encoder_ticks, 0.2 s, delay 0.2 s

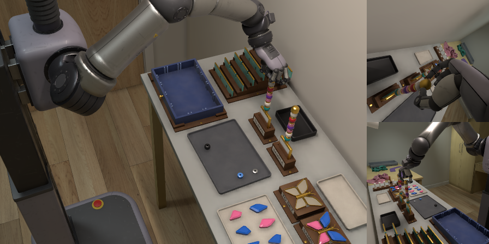R joints 132 0 15 78 124 64 -67, 586 -169 211, 0 -1 -100, 30 -95 1, 15, tips 14 20 90, 15 58 91, 5 37 54, -8 35 49. Torso joints 812. Base. Camera -2 -937 1088, 26 61 -75, 92 -39 0
3545,2047,2220,2931,3456,2774,1285,15,14,20,90,15,58,91,5,37,54,-8,35,49,812,0,0,2048

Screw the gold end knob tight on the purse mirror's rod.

3644,2165,2210,3139,3231,2447,1039,11,14,24,90,14,54,91,5,37,63,-8,34,56,812,0,0,2048
